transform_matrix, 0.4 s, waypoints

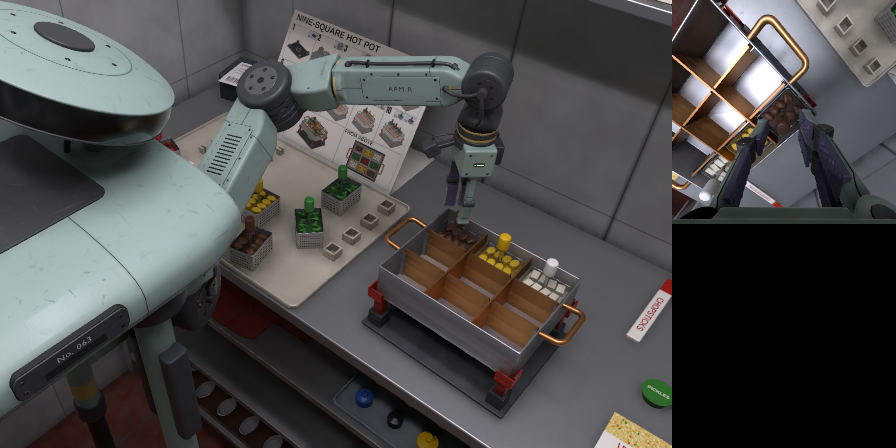R 676 -230 209, 0 0 -100, 72 69 0, 38. Base. Camera -165 -603 945, 59 45 -66, 64 -77 4
matrix: -0.695 0.719 0.003 0.676 0.719 0.695 0.003 -0.230 0.000 0.005 -1.000 0.209; gripper: 0.038
base: 0.000 0.000 0.000

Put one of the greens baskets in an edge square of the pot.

matrix: -0.695 0.719 0.004 0.656 0.719 0.695 0.002 -0.141 -0.001 0.004 -1.000 0.216
